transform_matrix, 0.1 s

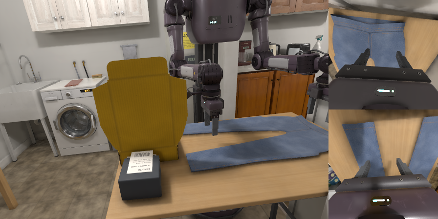R 481 -170 102, -1 0 -100, -100 0 1, 77. L 489 280 101, -1 -1 -100, 100 -1 -1, 77. Base. Camera 1115 -391 436, -93 7 -35, 10 99 -8
right matrix: -0.002 -1.000 -0.005 0.481 -1.000 0.002 0.002 -0.170 -0.002 0.005 -1.000 0.102; gripper: 0.077
left matrix: 0.010 1.000 -0.006 0.489 1.000 -0.010 -0.007 0.280 -0.007 -0.006 -1.000 0.101; gripper: 0.077
base: 0.000 0.000 0.000

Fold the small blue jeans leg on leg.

right matrix: -0.002 -1.000 0.000 0.511 -1.000 0.002 0.002 -0.174 -0.002 0.000 -1.000 0.087; gripper: 0.069
left matrix: 0.008 1.000 0.000 0.506 1.000 -0.008 -0.007 0.283 -0.007 0.000 -1.000 0.085; gripper: 0.069
